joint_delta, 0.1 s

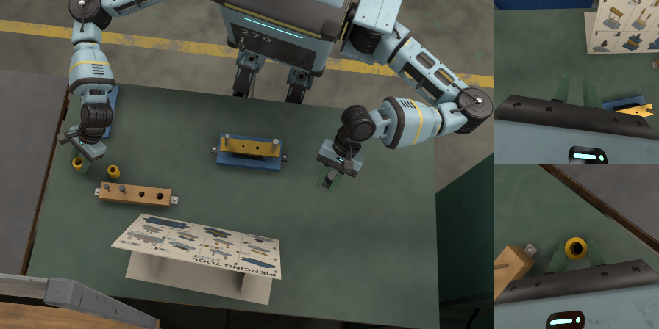R joints 82 58 -79 90 -137 61 67, 604 -434 883, 54 -23 -81, -39 -92 0, 34. L joints 105 70 -80 134 -116 78 61, 460 281 1066, 57 -6 -82, -9 -100 0, 25. Torso joints 467. Base. Camera 946 157 2349, -34 -7 -94, -35 94 5

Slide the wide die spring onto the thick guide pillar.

R500500500500500500500466 B500500500
